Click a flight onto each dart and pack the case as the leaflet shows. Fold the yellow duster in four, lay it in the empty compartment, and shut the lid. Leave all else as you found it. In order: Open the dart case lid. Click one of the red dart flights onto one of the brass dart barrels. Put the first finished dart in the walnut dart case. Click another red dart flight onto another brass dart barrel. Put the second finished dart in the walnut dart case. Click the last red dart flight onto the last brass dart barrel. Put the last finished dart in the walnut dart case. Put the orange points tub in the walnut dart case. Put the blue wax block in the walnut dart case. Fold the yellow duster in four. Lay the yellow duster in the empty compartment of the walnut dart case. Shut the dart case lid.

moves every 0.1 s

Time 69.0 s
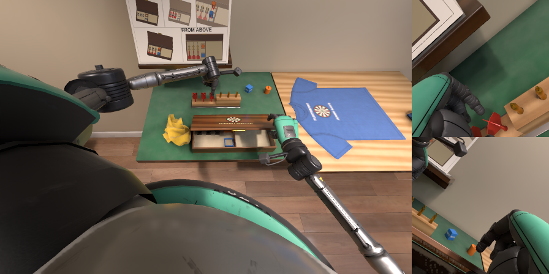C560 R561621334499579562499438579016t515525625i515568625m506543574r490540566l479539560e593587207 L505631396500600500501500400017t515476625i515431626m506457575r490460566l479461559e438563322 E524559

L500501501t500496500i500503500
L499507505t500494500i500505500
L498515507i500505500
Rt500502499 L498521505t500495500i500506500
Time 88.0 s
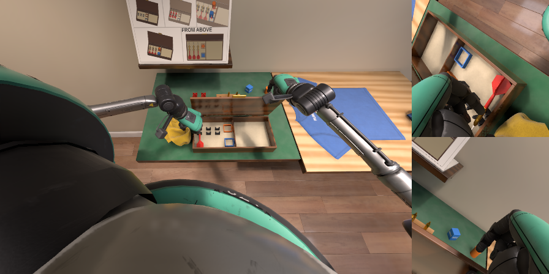C560 R561604357500594534499466594016t515525624i515568625m506543574r490540566l479539560e601572243 L479633336474592529406469517017t515476624i516431625m506457574r490460566l478461559e394562293 E524559

L464486508495495489500
L466486511496491488500
L472486519498487486500
R500501498 L480487527501483484500
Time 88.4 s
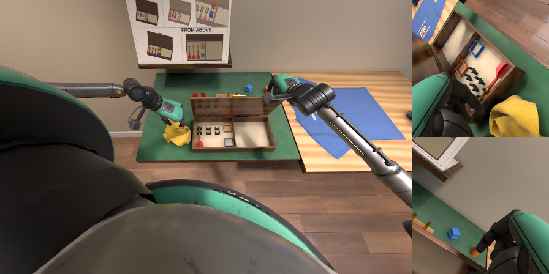C560 R561604357500594534499466594016t515525625i515568625m506543574r490540566l479539560e601572243 L463626342491597522401489507017t515476624i516431625m506456574r490460566l478461559e384537292 E524559

R500506491503500500500 L490490533503480483500
R501513482507500500500 L498492536504477481500
R501520472511500500500 L504494535504475480500
R500522468512500501500 L507496532504476482500
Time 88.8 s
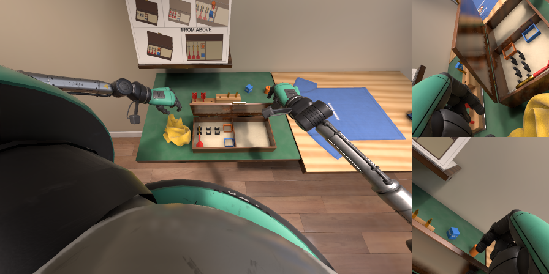C560 R561609351500590543499457590016t515525625i515568625m506543574r490540566l479539560e602576232 L462623356509596527405517474017t515476624i516431625m506456574r490460566l478461559e384532293 E524559

R499517475509500501500e499511467 L507498522503483488500
R500509486505500500500e499505482 L507498512502490493500e502508502
R500505493503500500500t500501499e498502494 L507498507501494495500e503501505
R500506494503500500500e497505489 L506499507501494496500e503499506
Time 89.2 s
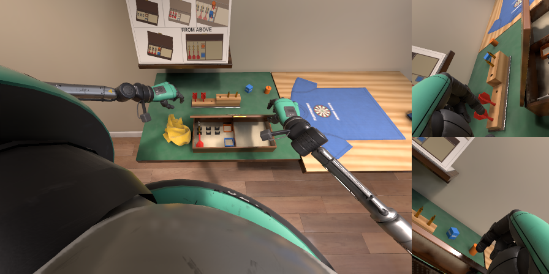C560 R561614343499586551499449586016t515525625i515568625m506543574r490540566l479539560e601580223 L465622364517593533414530458017t515476624i516431625m506456574r490460566l478461559e385537293 E524559

R501505493503500500500e495506488 L504500508500493497500e504499507
R500506492503500500500 L503500507500494498500
R500505492503500500500 L502500507500494497500
R500505492503500500500 L503500506500494497500
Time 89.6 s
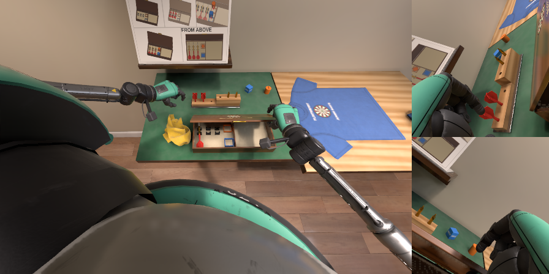C560 R561617340499583555499445583017t515524624i515568625m506543574r490540566l479539560e599583217 L466622367518592535420534451017t515476624i516431625m506456574r490460566l478461559e386537295 E524559

R500505492503500500500 L504500508501493496500
R500508488504500500500t500502500 L509499517501486493500
R500511485506500500500 L516499526499478491500
R500509488 L521499530497474491500
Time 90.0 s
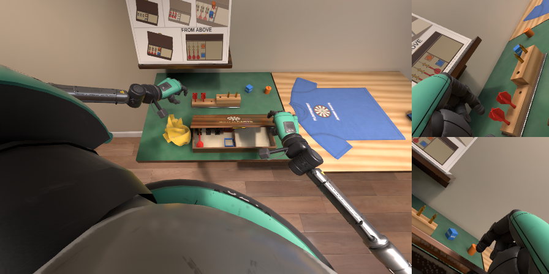C560 R561620335499580560499440580016t515525624i515568625m506543574r490540566l479539560e595586210 L470621375519590539436541436017t515476624i516431625m506456574r490460566l478461559e389542298 E524559

R501504495502500500500 L523500530495474493500
L525502529492475495500
L528502528489477497500
Rt500502500 L530502527485478500500
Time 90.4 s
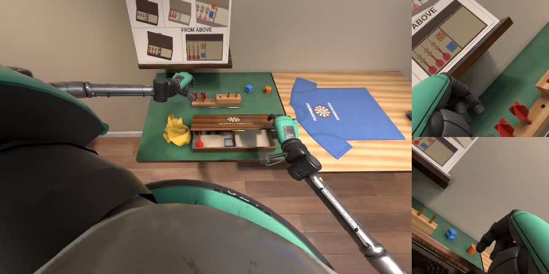C560 R561621334499579562499438579016t515525624i515568625m506543574r490540566l479539560e594587207 L479622386514592536463539415017t515476624i516431625m506456574r490460566l478461559e400552307 E524559

L530503526482479503500
L528508524478479505500
Rt501503500 L525513522476479505500
L517516513483486504500
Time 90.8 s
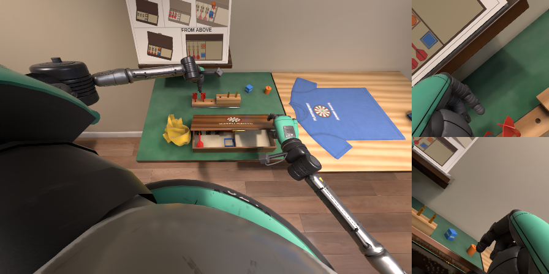C560 R561621334499579562499438579016t515525625i515568625m506543574r490540566l479539560e594587208 L491626397501600506496506400017t515476624i516431625m506456574r490460566l478461559e423558320 E524559

Rt500503499 L507517504493495502500
L499512500
hold
hold
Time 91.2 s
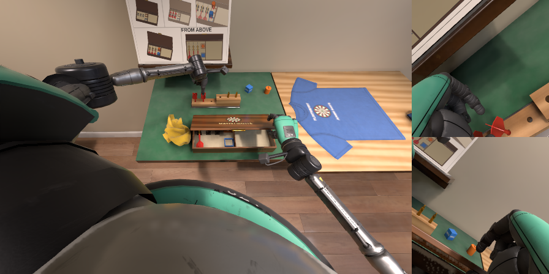C560 R561621334499579562499438579015t515526624i515568625m506543574r490540566l479539560e594587207 L493631398500600500500500400017t515476624i516431625m506456574r490460566l478461559e429560321 E524559

L500500500
hold
hold
L500509500t500495500i500503501
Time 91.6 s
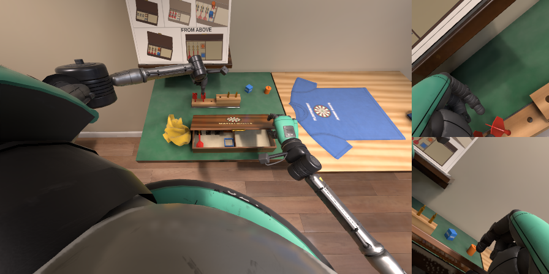C560 R561621334499579562499438579015t515526624i515568625m506543574r490540566l479539560e593587207 L493631398500600500500500400017t515476624i516431625m506456574r490460566l478461559e429560321 E524559

L500518500
Rt500501500 L500523500t500495500i500504500
L500522500t500496500i500506500
L500516500t500496500i500506500
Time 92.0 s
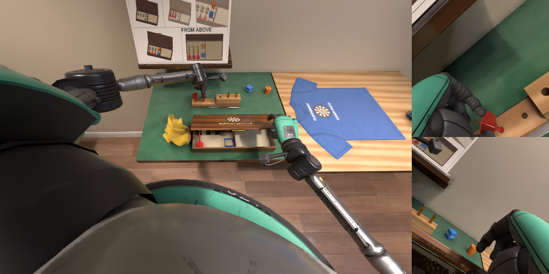C560 R561621334499579562499438579016t515525624i515568625m506543574r490540566l479539560e594587207 L493640398500600500500500400009t515470624i516436626m506456574r490460566l478461559e432563320 E524559

L500508500t500496500i500506500
Lt499496500i500506500
Lt499496500i500506500
Lt500495500i501506500
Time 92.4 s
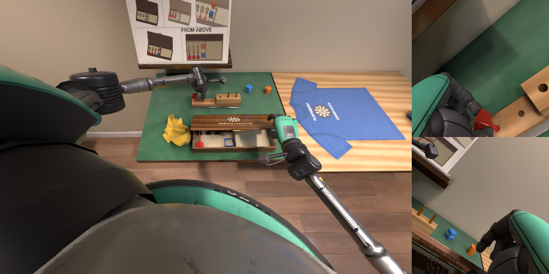C560 R561621334499579562499438579016t515525624i515568625m506543574r490540566l479539560e594587208 L493642398500600500500500400000t515465624i516443626m506456574r490460566l478461559e433564320 E524559

Lt500495500i501506499
L500497500t500494498i501508497
L501493500t502484494i503517493m500500497r500500498l500499498
L503484500t503474488i505526487r500500497l501500497e497491504
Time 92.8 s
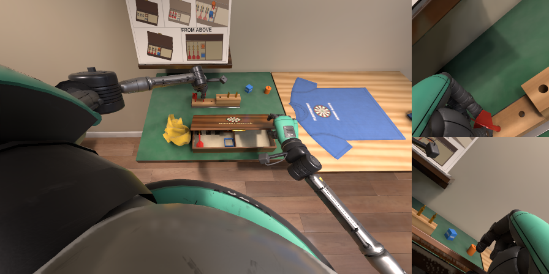C560 R561621334499579562499438579016t515525624i515568625m506543574r490540566l479539560e594587207 L493641398500600500500500400000t515463625i516446626m506456574r490460565l478461559e432564320 E524559

L508476500t504472487i505527486m500500497r500500497l501499497
Rt500502500 L521471499i505528486m500500497r500500497l501499498
L535469499m500500497r500500497l501499498
L543467499m500500497r500500497l500500498
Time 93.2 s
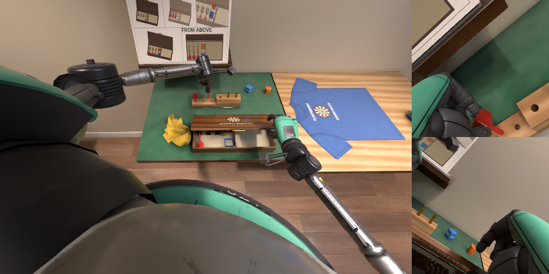C560 R561621334499579562499438579016t515525625i515568625m506543574r490540566l479539560e594587207 L500632398500600500500500400000t514461624i517447626m506456570r490460562l479460556e436560323 E524559

L544467500m500500497r500500497l500500498
L542472500501500500500
L539480499502500499500t505474488m500500497r500499498l500499498
L532491499503500499500e526496502
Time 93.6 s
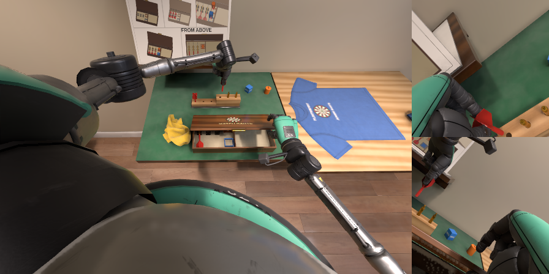C560 R561621334499579562499438579016t515525625i515568625m506543574r490540566l479539560e593587207 L520618398500600501500501400000t514461624i516447626m506456566r491460558l479460553e449557325 E524559

L523500500503500499500m500500497r499499498l500499498e519498500
L512504500502500499500
hold
Lm500499499r500498499
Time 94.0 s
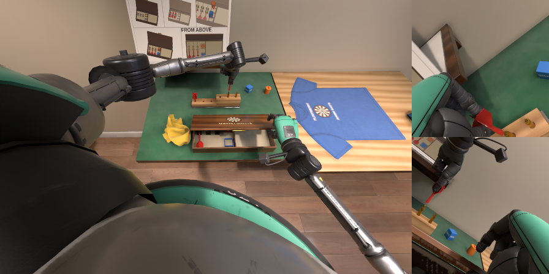C560 R561621334499579562499438579016t515525625i515568625m506543574r490540566l479539560e593587207 L526618398501600504500504400000t514461624i516447626m506456563r490459557l478459551e454557325 E524559

Rt500502499
hold
L499503500501500499500
L499505501502500498500
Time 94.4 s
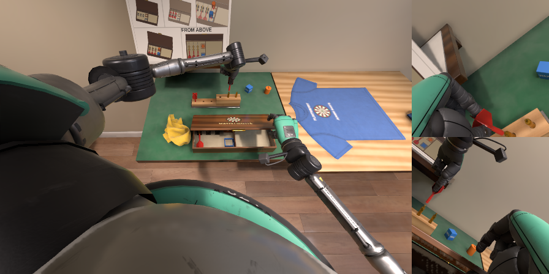C560 R561621334499579562499438579016t515525624i515568625m506543574r490540566l479539560e593587207 L526619398502600505500505400000t514461624i516447626m506455563r490457556l478459551e454557325 E524559

L499505501
L500503500
L500503500
L500503500
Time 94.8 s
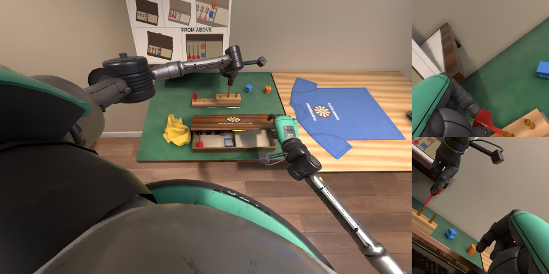C560 R561621334499579562499438579016t515525624i515568625m506543574r490540566l479539560e594587207 L526621398503600506500506400000t514461624i516447626m506455563r490457556l478459551e453558325 E524559

L500504500
L500505499
L500510499
Rt500502500 L499515500
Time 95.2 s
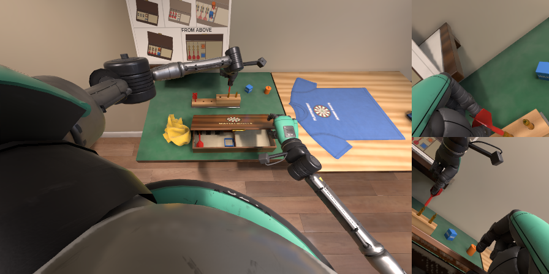C560 R561621334499579562499438579016t515525624i515568625m506543574r490540566l479539560e594587208 L526621399504600507500507400000t514461624i516447626m506455563r490457556l478459551e454559325 E524559

L499519499
L499524499
Rt500501500 L498528499
L497531498
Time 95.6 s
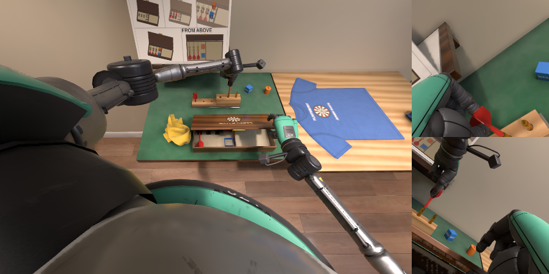C559 R561621335499578562499438578016t515526624i515568625m506543574r490540566l479539560e594587209 L526624400504600507500507400000t513459623i516446626m506455563r490457556l478459551e456560325 E524559

L499523500
hold
hold
L496522499
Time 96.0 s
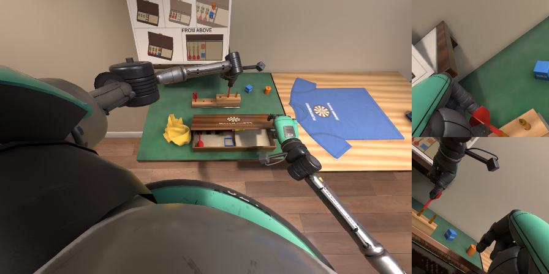C559 R561621335499578562499438578016t515525624i515568625m506543574r490540566l479539560e594587209 L527624400504600508500508400000t513459622i516446626m506455563r490457556l478459551e456560325 E524559

L496516499
L496509499
Rt501502500 L497503499
L499498499
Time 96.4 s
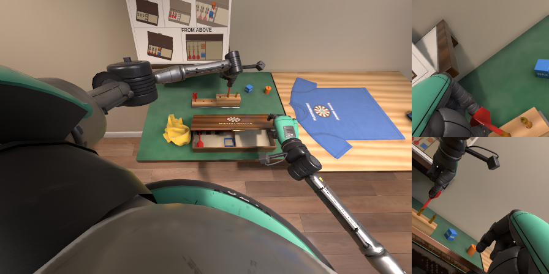C560 R561621334499579562499438579016t515525625i515568625m506543574r490540566l479539560e594587208 L526624399503600507500507400000t513459623i516446626m506455563r490457556l478459551e455560324 E524559

L499497500
hold
hold
hold
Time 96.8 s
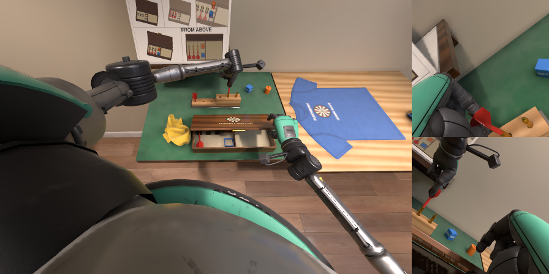C560 R561621334499579562499438579016t516525625i515568625m506543574r490540566l479539560e594587207 L526623398503600506500506400000t513460623i516446626m506455563r490457556l478459551e454560324 E524559

Rt500502499
hold
Lt502487495i502515494
Rt499503500 Lt500501500i500501500
Li500499500
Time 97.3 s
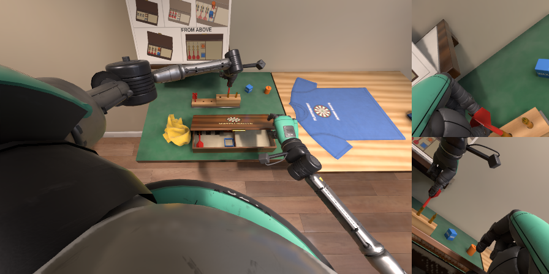C560 R561621334499579562499438579016t515525624i515568625m506543574r490540566l479539560e593587207 L526623398503600506500506400000t513461623i516445626m506455563r490457556l478459551e454560324 E524559

Lt500501500i500499500
Lt501501500i500498500
Rt500502499 Lt501502500i500498500
Lt501510500i499490498m500501504r500500503l500500502
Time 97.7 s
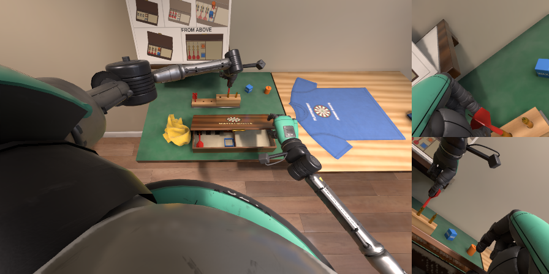C560 R561621334499579562499438579015t515526625i515568625m506543574r490540566l479539560e594587207 L526623398503600506500506400000t513463623i516443626m506455563r490457556l478459551e454560324 E524559

Lt502512501i499489498r500501504l500501503
Lt502509501i499492499m500501508r500502507l501502506
Lt501502501i500498501m500500505
L499500500500500496500t500498500i500502501m500499504r500499503l500500503
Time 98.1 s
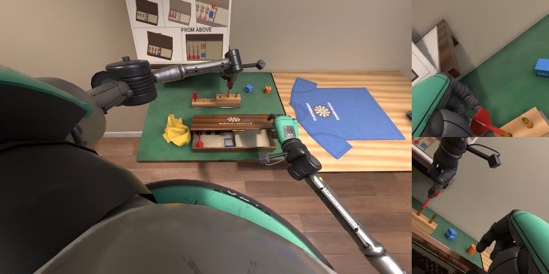C560 R561621334499579562499438579015t515526624i515568625m506543574r490540566l479539560e593587207 L526623398503600506500506400014t515474624i515432625m506457570r490459563l479461557e454560324 E524559

L498501500499500489500t500498500m500500502r500500502l500500502e482501500
L496501500499501482500m500500503r500500502l500500502
L495502500499501477500r500501502
L495502500499501474500m500500502
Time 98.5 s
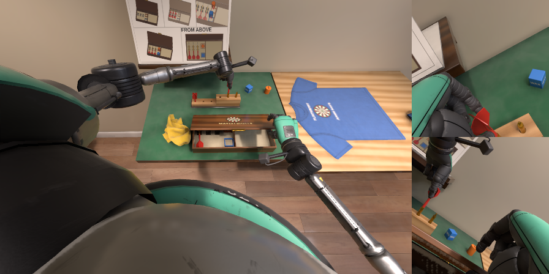C560 R561621334499579562499438579015t515526624i515568625m506543574r490540566l479539560e593587207 L526624398522597505500505400011t515472624i515435626m506456573r490459565l478460559e444562323 E524559

L495502500499501474500r500501501
Rt500501500 L496502500498501474500
L496503500498501473500
L496504500499500473500
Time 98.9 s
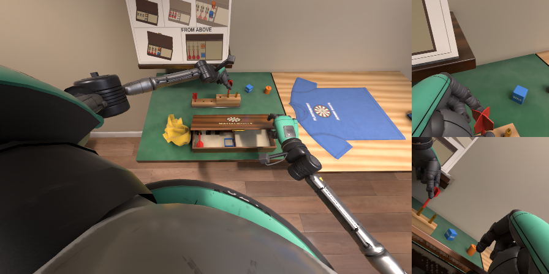C560 R561621334499579562499438579016t515525624i515568625m506543574r490540566l479539560e594587207 L525624398557582503501503400011t515472624i515435626m506457574r490460566l478460559e433567318 E524559

L497504500499500474500
Rt500502500 L497504500499501474500
L498504500499501474500
L498504501499500476500
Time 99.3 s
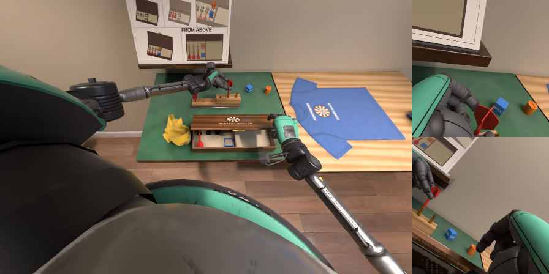C560 R561621334499579562499438579016t515525624i515568625m506543574r490540566l479539560e594587208 L525625398586550501501501400011t515472624i515435626m506457574r490460566l478460559e431568317 E524559

L498503501499500480500
L499501499499501486500
L500500499500501493500
hold
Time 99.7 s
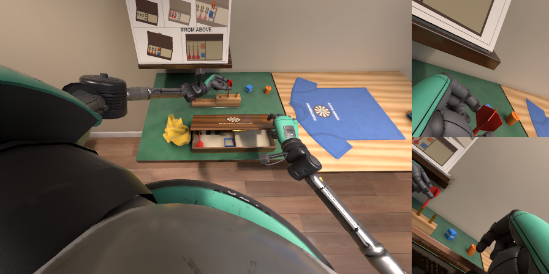C560 R561621334499579562499438579016t515525625i515568625m506543574r490540566l479539560e594587207 L524625398595531500500500400011t515472624i515435626m506457574r490460566l478460559e435567319 E524559

hold
hold
Lt500495500i500506500
hold
Lt500495500i501506500
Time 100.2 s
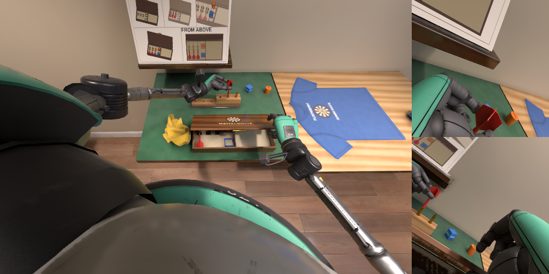C560 R561621334499579562499438579016t515525625i515568625m506543574r490540566l479539560e594587207 L525625398595531500500500400006t515468624i515439626m506457574r490460566l478460559e435567319 E524559

Lt500495500i501506500
Li501506500
Lt500496499i500506498
Lt502484494i503516493m500500498r500500498l500500498
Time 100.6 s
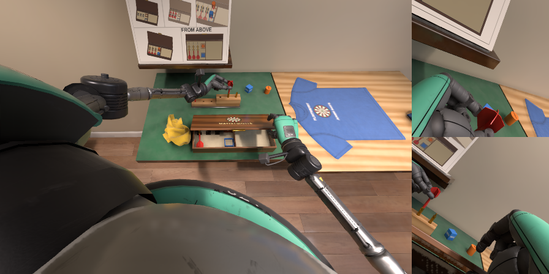C560 R561621334499579562499438579016t515525625i515568625m506543574r490540566l479539560e594587207 L525625398595531500500500400003t515467625i516442627m506456574r490460566l478460559e435567319 E524559

Lt503474489i505525488m500500497r500500497
L500493500t503472487i505525487m500500497r500500497l501500497
Rt501502499 L500482500t503473488m500500497r500500497
L500471500i505524488m500500497r500500497l501499498
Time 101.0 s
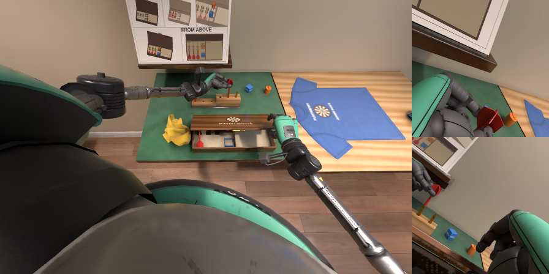C560 R561621334499579562499438579016t515525624i515568625m506543574r490540566l479539560e593587207 L525622398595531500500500400000t515464623i516445624m506456571r490460563l479460556e433566319 E524559

L499462500m500500497r500500497l500499498
L496460497m500500497r500500497l500500498
Rt500502500 L490463493m500500497r500500497l500500498
L479474485503502505500
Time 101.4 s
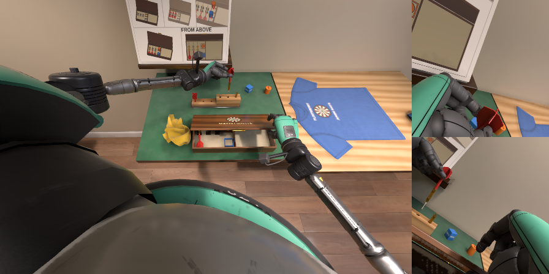C560 R561621334499579562499438579016t515525624i515568625m506543574r490540566l479539560e593587207 L523608397595531500500500400000t515464623i516445624m506456567r490460559l479460554e422562317 E524559

L465487475508506514500m500500497r500499498l500499498
L456495468512509522500
L453498465515511526500
L454499464516512528500m500499498r499499499l500499499
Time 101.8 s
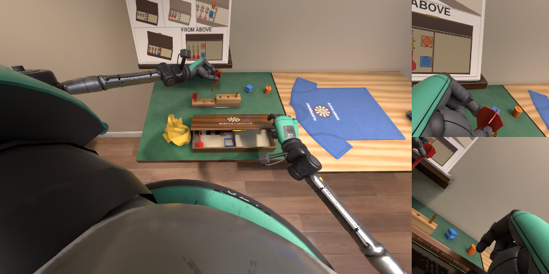C560 R561621334499579562499438579016t515525624i515568625m506543574r490540566l479539560e594587207 L505603385582557498488514402000t515464623i516445624m507456564r491459557l478459552e403554309 E524559

Rt500502500 L455500464515513529500
L455501464515514531500
L455501463515515532500r500498499
R500495504498500500500 L458504462514517533500
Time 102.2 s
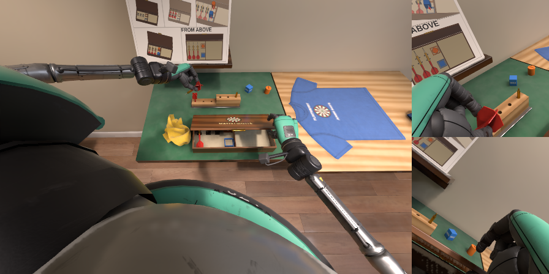C560 R561621334499579562499438579016t515525625i515568625m506543574r490540566l479539560e594587207 L485604370548587502461524411000t515464623i516445624m507455563r490458556l478458551e389538300 E524559

R499488511496500500500 L462508460513518534500
R500480520493500500500 L468514459510520533500
R500474528490500500500 L475521458507522531500
R500472534487500500500 L483527457504523528500
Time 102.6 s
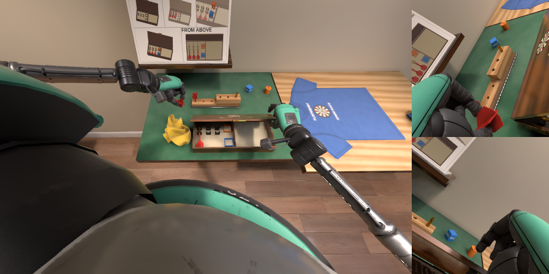C560 R561614342499584554499446584016t515525625i515568625m506543574r490540566l479539560e600581220 L469610353504599510429510430000t515464623i516445624m507455563r490457556l478458551e383530292 E524559

R500475538485500499500 L490530457501523525500
R499480536486500499500 L496532458500522522500
R499485528489499500500 L500534458499522519500
R499490517493499500500 L511532462498521515500
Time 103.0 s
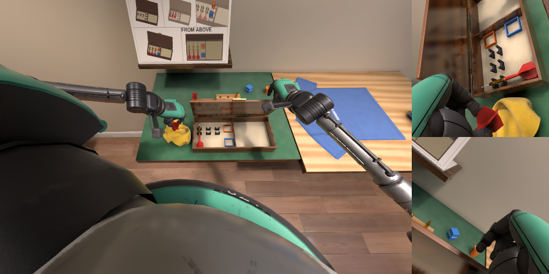C560 R561606354500592538499462592015t515526625i515568625m506543574r490540566l479539560e602572240 L466622337478597514412486454000t515464623i516445624m507455563r490457556l478458551e385534294 E524559

R500495507497500500500 L526529469498520509500
Rt500501499 L541523479500518504500e526532527
L550518488501515501500
L552512498502513500500
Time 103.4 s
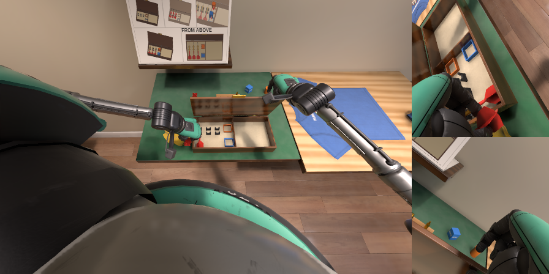C560 R561604358500594534498466594015t515526624i515568625m506543574r490540566l479539560e601571243 L481634326472593521405475483000t515464623i516445624m507455563r490457556l478458551e396548305 E524559

L548512503502511501500
L539509506503510502500
Rt500500501 L529507505503509505500
L517504503502507505500
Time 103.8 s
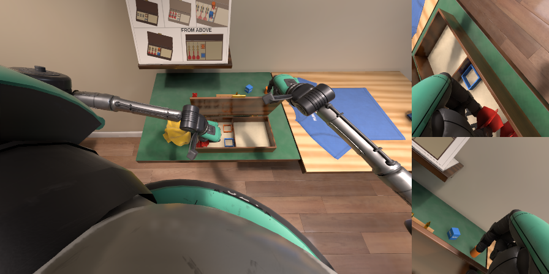C560 R561605357500594534498466594015t515526624i515568625m506543574r490540566l479539560e601571243 L497638327472592528404472496000t515464623i516445624m507455563r490457556l478458551e410558313 E524559

L507502502
Rt500499500 L501500501501501500500
hold
Lt505474489i505523489
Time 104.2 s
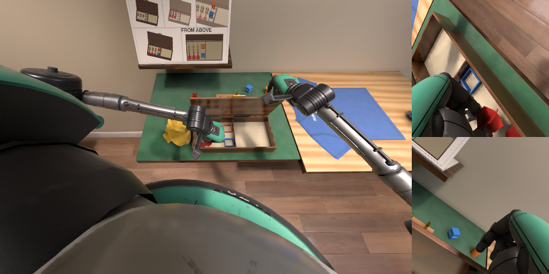C560 R561605357500594534498466594016t515525625i515568625m506543574r490540566l479539560e601571243 L500639328470590531405469500000t515464623i516445624m507455563r490457556l478458551e413559314 E524559

hold
hold
hold
L502507504
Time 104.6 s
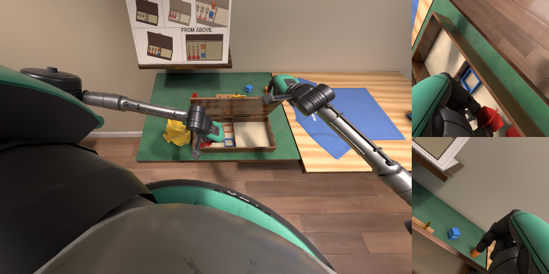C560 R561605357500594534498466594016t515525625i515568625m506543574r490540566l479539560e601571243 L500639328470590531405469500000t516464624i516445624m507455563r490457556l478458551e412559314 E524559

L503514508501499500500
L503518508
L502518505
L501517502
